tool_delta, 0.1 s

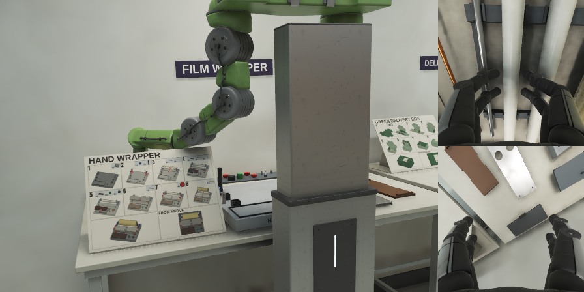R 570 148 1737, 0 100 0, -96 0 29, 126, tips 18 -74 147, 18 74 147, -18 74 147, -18 -74 147. L -316 432 1401, 1 100 0, -23 0 97, 38, tips 18 27 147, 18 -27 147, -18 -27 146, -18 27 147. Base. Camera 462, -1 15 99, 100 4 0

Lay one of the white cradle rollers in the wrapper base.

R500500500 L500500500500500500491t500495500i500505500m500505500r500495500 B500500500
